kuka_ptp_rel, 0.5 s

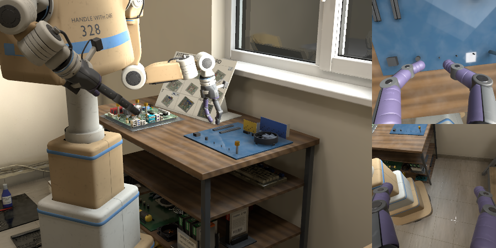R joints 24 90 -24 117 -52 34 153, 324 -312 369, 19 74 -65, 93 -35 -12, 126, tips 0 -74 146, 0 74 147. L joints -5 0 30 109 9 -96 108, 276 460 99, 12 11 -99, 83 -56 4, 28, tips 0 22 146, 0 -22 147. Torso joints 627. Base. Camera 921 -1224 651, -39 87 -30, 91 41 -1

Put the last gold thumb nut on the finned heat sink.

R: PTP_REL {A1 -0.09, A2 0.19, A3 -0.07, A4 0.10, A5 0.27, A6 0.04, A7 0.07}
L: PTP_REL {A1 15.65, A2 5.04, A3 -16.80, A4 -19.52, A5 5.30, A6 -2.42, A7 18.06}
